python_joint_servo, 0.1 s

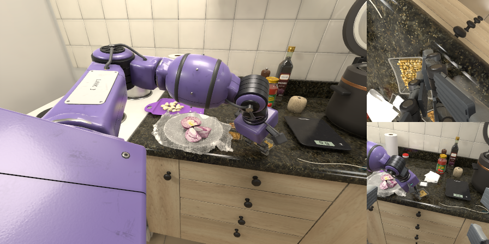R joints 79 74 20 144 98 -74 -137, 413 -69 391, 57 77 -29, 78 -62 -10, 128. L joints 94 94 -63 121 -110 66 -30, 621 283 49, 49 2 -87, -87 -4 -49, 2. Torso joints 378. Camera 169 74 413, 47 70 -54, 83 -56 0
right.servo_j([1.372, 1.295, 0.353, 2.506, 1.703, -1.294, -2.383])
right.gripper.move(0.128)
left.servo_j([1.639, 1.639, -1.105, 2.109, -1.927, 1.157, -0.516])
left.gripper.move(0.002)
torso.move(0.378)

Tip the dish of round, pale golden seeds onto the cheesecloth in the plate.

right.servo_j([1.373, 1.295, 0.351, 2.506, 1.702, -1.293, -2.383])
left.servo_j([1.648, 1.645, -1.093, 2.109, -1.910, 1.168, -0.524])
left.gripper.move(0.000)
